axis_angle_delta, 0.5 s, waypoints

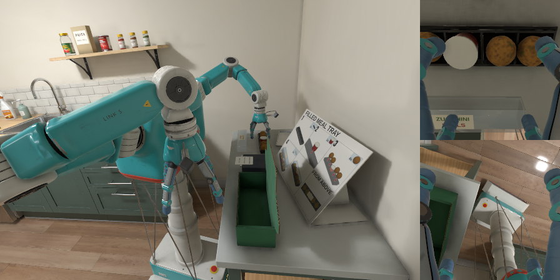R 337 -403 309, -1 0 -100, -97 25 0, 126, tips 0 -73 123, 72 0 123, 0 72 123, -72 0 123. L 367 393 86, 0 0 -100, 84 -55 0, 112, tips 0 63 123, 63 0 123, 0 -62 123, -63 0 123. Base. Camera 529 -718 584, -36 83 -42, 93 35 -11

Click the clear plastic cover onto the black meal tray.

right position: 0.0 0.0 0.0; index: 0.0 0.0 0.0; ring: 0.0 0.0 0.0
left position: -10.6 3.7 2.4; rotation: -0.22 -0.90 0.37 0.1; gripper: 11.5; thumb: 0.0 0.1 0.0; index: 0.2 0.0 0.0; middle: 0.0 -0.2 0.0; ring: -0.2 0.0 0.0
base: 0.0 0.0 0.0
